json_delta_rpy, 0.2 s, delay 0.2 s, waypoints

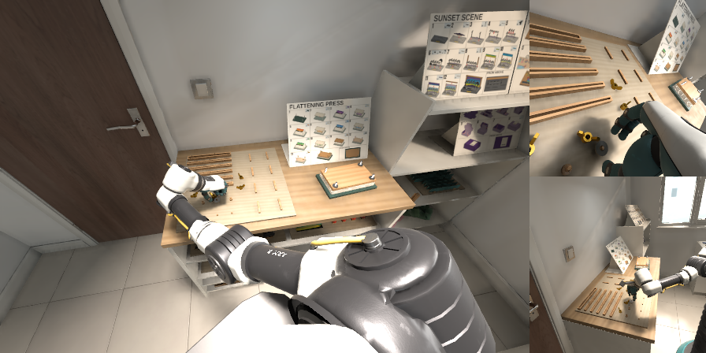R 574 -231 59, 0 0 -100, 9 -100 0, 37, tips 15 21 124, 23 73 125, 6 73 125, -10 40 66, -22 39 60. Base. Head -40 46. Camera 56 -54 707, 53 -44 -72, -64 -77 0

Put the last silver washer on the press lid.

{"arm": {"position": {"x": 3.7, "y": -2.1, "z": -11.0}, "rotation": {"roll": 0.1, "pitch": 0.0, "yaw": 0.0}, "grip": 0.39, "thumb": {"thumb_x": 0.1, "thumb_y": -0.5, "thumb_z": -0.7}, "index": {"index_x": 0.0, "index_y": 0.1, "index_z": 0.0}, "middle": {"middle_x": 0.7, "middle_y": 0.3, "middle_z": 0.0}, "ring": {"ring_x": -0.1, "ring_y": -0.1, "ring_z": -0.1}, "little": {"little_x": 0.3, "little_y": 0.0, "little_z": 0.0}}, "base": {"forward": -0.1, "left": -0.2, "turn_left": 0.0}, "head": {"pan": 0.2, "tilt": 0.0}}
